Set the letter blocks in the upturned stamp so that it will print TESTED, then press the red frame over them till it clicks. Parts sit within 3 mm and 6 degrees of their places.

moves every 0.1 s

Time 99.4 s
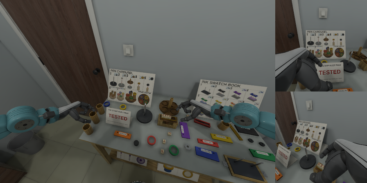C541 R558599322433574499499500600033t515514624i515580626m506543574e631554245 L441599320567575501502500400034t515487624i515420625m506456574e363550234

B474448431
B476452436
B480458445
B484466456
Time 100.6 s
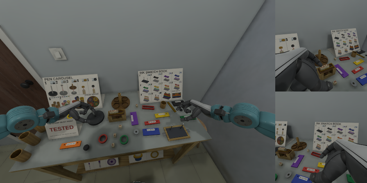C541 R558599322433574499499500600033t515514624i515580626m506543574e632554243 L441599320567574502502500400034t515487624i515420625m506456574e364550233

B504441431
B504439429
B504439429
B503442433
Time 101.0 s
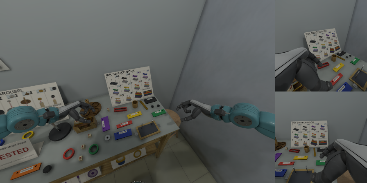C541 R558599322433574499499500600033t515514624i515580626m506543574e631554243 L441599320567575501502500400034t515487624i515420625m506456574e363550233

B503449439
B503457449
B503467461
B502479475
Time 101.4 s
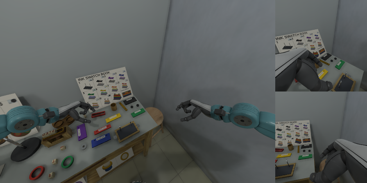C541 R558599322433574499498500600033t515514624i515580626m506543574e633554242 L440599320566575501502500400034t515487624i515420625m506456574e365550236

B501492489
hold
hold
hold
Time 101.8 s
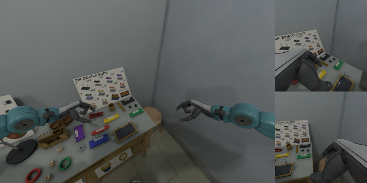C541 R559599322433574499499500600033t515514624i515580626m506543574e636554241 L441599320567574502502500400034t515487624i515420625m506456574e368550237

hold
hold
hold
hold
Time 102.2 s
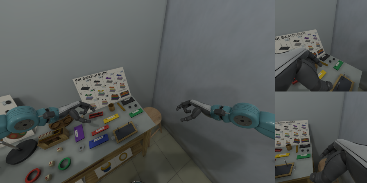C541 R558599322433574499498500600033t515514624i515580626m506543574e635554241 L441599320567575502502500400034t515487624i515420625m506456574e367550237

hold
hold
L501501500
L504504500500501501500
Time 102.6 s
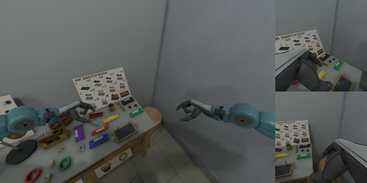C541 R558599322433574499498500600033t515514624i515580626m506543574e635554241 L441600320567575502502500400034t515487624i515420625m506456574e367550237

L508508499499501502500
L512511499499501503500
L515514500498500503500e506525507
L517516501499499504500e509532508
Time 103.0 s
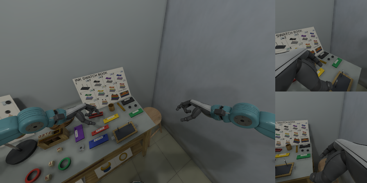C541 R558599322433574499499500600033t515514624i515580626m506543574e635554241 L446605320564577499501498400034t515487624i515420625m506456574e369556240

L517517503500497505500e512536507
L516516507501493505500e515539506
L512515510501488504500e520544503
L507512513502483503500e524547499
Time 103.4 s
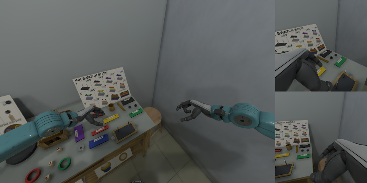C541 R558599322433574499498500600033t515514624i515580626m506543574e635554241 L452612323558581508514500401034t515487624i515420625m506456574e375573242

L499510515503478501500e529548494
L490508515504472500500e533548488
L479507513503465499500e537547483
L468506507503460497500e541544479
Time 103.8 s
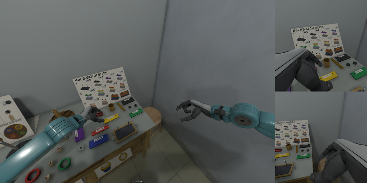C541 R558599322433574499498500600033t515514624i515580626m506543574e635554241 L446615330550579535554503416034t515487624i515420625m506456574e388593238

L458507499502456496500e544540475
L449509488501453496500e546534472
L445511475500452496500e546528471
L445514463499452497500e545522471
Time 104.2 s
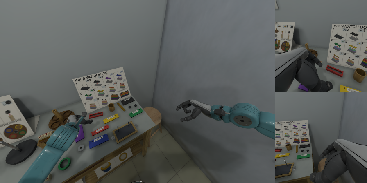C541 R558599322433574499498500600033t515514624i515580626m506543574e635554241 L423618324522576561595498468034t515487624i515420625m506456574e406607226

L448515455498453498500e543517473
L454513449498456500500e540512475
L462512447498461501500e535508477
L471509450498467502500e530504481
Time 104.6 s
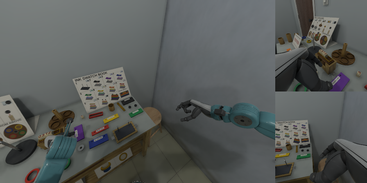C541 R558599322433574499499500600033t515514624i515580626m506543574e635554241 L403624303485578561596497528034t515487624i515420625m506456574e422612215

L479507457497473502500
L486505467498480502500
L492503479498487501500
L497501491499494501500
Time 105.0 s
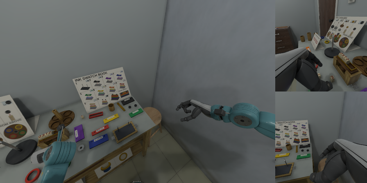C541 R558599322433574499498500600033t515514624i515580626m506543574e635554241 L397625290469579553586499551034t515487624i515420625m506456574e430612210

hold
hold
L496509502
L491519504
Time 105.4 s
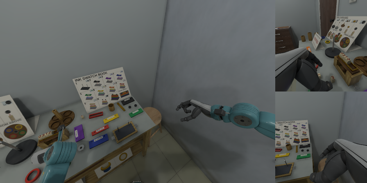C541 R558599322433574499499500600033t515514624i515580626m506543574e635554241 L396628290468579553585500552034t515487624i515420625m506456574e430612209

L487528506e491498497
L486531507e481496499
L486530506e483496500
L489528505e491498500
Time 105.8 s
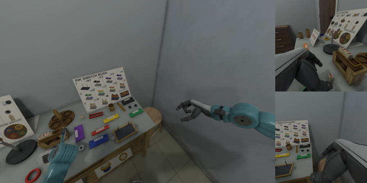C541 R558599322433574499498500600033t515514624i515580626m506543574e635554241 L390641293468579553586500552034t515487624i515420625m506456574e425611209

L493523503
L495518502
L498510501
hold
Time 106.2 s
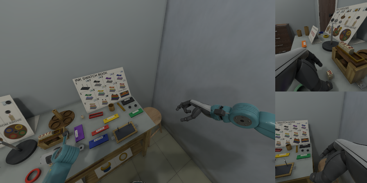C541 R558599322433574499499500600033t515514624i515580626m506543574e635554241 L389647294468579553586500552034t515487624i515420625m506456574e424611209

hold
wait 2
L494507503t500497500i500503500
L488513507t500494500i500505500
L486516509500501500500i500505500
